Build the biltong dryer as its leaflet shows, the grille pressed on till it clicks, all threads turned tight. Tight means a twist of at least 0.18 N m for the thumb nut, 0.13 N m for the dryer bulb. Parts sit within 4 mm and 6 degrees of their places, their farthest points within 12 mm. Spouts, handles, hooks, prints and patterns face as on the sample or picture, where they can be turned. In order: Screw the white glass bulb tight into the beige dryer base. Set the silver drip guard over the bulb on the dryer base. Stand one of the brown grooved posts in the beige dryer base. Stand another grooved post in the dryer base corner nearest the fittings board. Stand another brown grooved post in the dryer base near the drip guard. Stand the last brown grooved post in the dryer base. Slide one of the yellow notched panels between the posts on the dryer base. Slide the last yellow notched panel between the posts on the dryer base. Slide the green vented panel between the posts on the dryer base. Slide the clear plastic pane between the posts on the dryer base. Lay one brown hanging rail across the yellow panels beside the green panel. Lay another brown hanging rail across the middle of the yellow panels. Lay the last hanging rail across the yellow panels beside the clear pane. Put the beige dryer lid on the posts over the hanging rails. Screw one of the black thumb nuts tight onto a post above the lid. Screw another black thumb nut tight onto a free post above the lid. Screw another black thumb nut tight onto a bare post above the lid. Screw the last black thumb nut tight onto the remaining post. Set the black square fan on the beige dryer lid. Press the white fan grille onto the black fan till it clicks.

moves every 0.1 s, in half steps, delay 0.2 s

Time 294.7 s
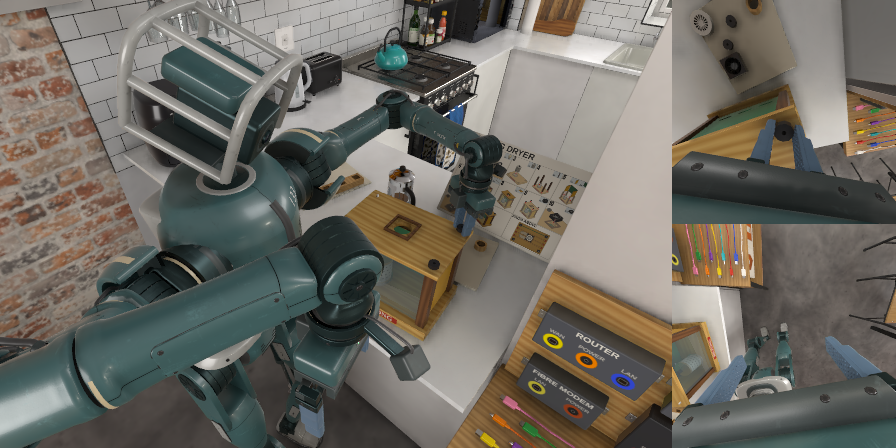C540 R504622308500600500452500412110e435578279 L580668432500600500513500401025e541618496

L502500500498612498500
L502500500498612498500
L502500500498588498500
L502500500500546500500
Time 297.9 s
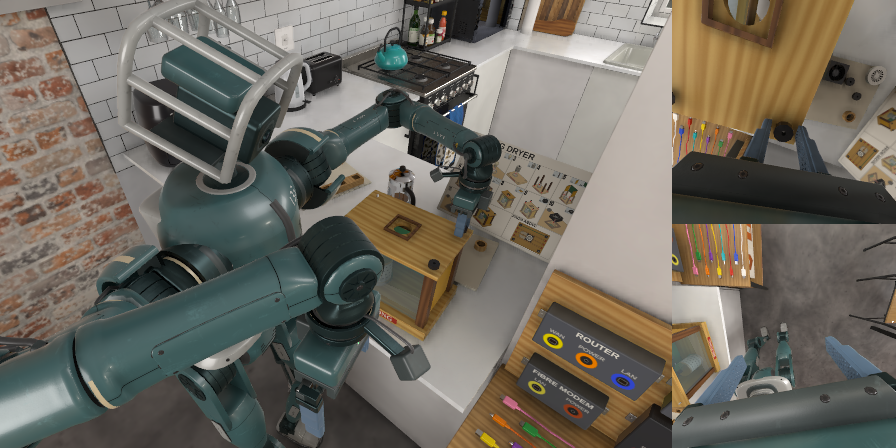C540 R504622308500600500452500412110e435577279 L580668432500600499547501588034e541617497

L500500498500388502500
L500498498500388502500
L500500500500388502500
L500500500500388500500
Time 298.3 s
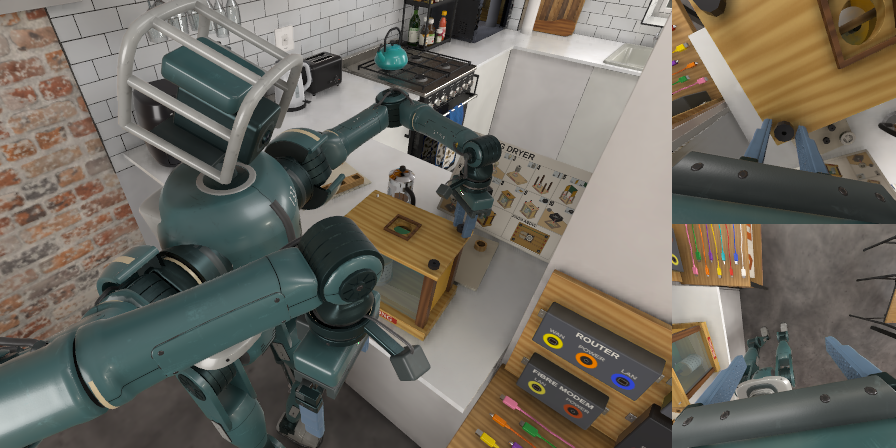C540 R504622308500600500452500412110e435578279 L580668432500600499469501595034e541617497

L500500500500388500500e498494502
L500500500502388502500
L500500500500388502500
L500502500500412502500
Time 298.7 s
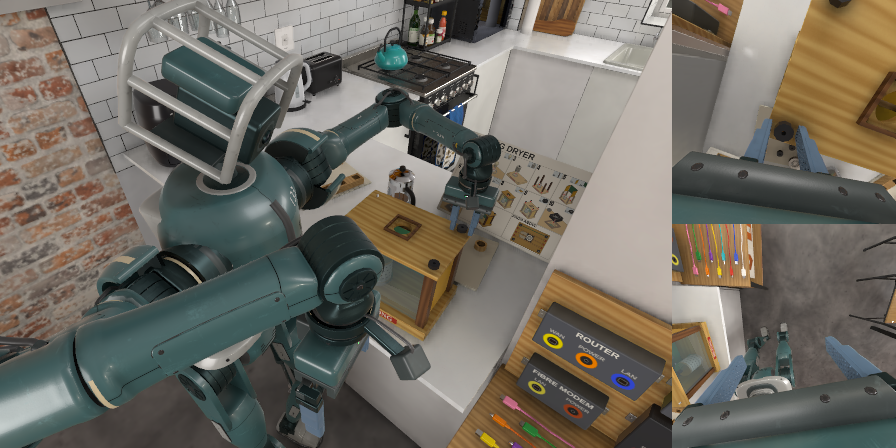C540 R504622308500600500452500412110e435577279 L580668432500600499406501534034e541616497

L500500500500454500500
hold
hold
L500500500500502500492
